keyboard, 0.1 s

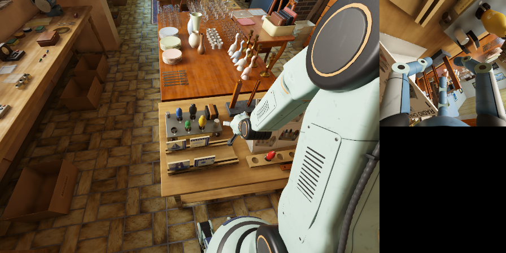R 222 598 450, 3 76 65, -43 -58 69, 50, tips 0 -33 147, 29 16 146, -28 17 146. Base. Camera 769, 0 81 59, 100 0 0

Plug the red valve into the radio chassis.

> d23 s14 e7 j3
